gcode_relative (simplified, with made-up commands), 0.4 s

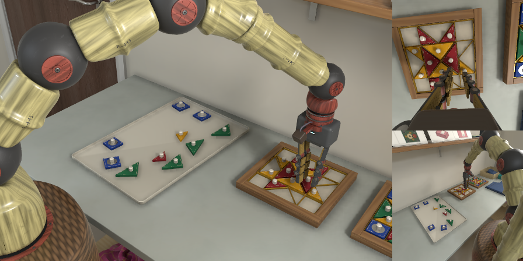R 728 -207 75, 1 0 -100, 18 -98 0, 24. Base. Camera -62 -757 832, 51 66 -56, 80 -61 1

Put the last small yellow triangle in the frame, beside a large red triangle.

G91 G1 X-23.8 Y99.8 Z13.9 A-0.2 B-0.1 C1.9 S24.1
